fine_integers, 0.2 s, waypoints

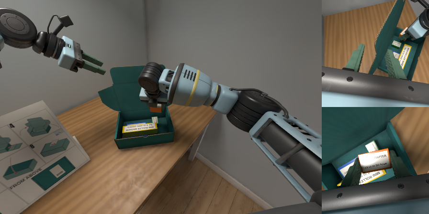R 612 -47 949, 33 -9 -94, -28 -96 -1, 54. L 659 160 1141, 38 -66 -65, -92 -30 -24, 44. Base. Head -8 42. Camera 193 -11 1327, 74 -10 -67, -14 -99 0
61185,-4737,94880,30225,-4370,5266,5416,65881,16000,114059,20264,-16482,11248,4405,0,0,0,-1385,7330

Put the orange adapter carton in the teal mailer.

61936,5294,94021,30670,-529,6181,5168,66814,15456,113831,18355,-18217,9890,4405,21,-23,3,-1404,7327
